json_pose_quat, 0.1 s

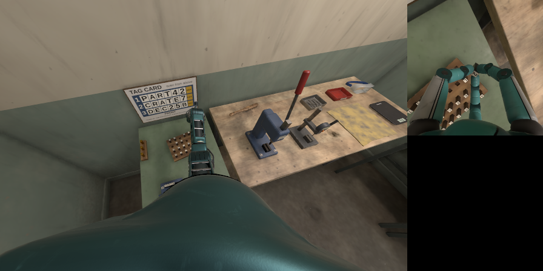R 657 108 116, 27 -22 -94, -58 -82 2, 10, tips 0 -12 152, 11 6 153, -13 7 152. Base. Camera 99 8 858, 53 7 -84, 12 -99 0
{"arm": {"position": [0.657, 0.108, 0.116], "rotation": [0.066, 0.938, -0.296, 0.167], "gripper": 0.010, "thumb": [0.000, -0.012, 0.152], "index": [0.011, 0.006, 0.153], "middle": [-0.013, 0.007, 0.152]}, "base": [0.000, 0.000, 0.000]}

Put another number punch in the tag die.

{"arm": {"position": [0.666, 0.094, 0.131], "rotation": [0.154, 0.946, -0.152, 0.241], "gripper": 0.000, "thumb": [0.000, -0.008, 0.150], "index": [0.003, 0.003, 0.149], "middle": [-0.004, 0.003, 0.148]}}
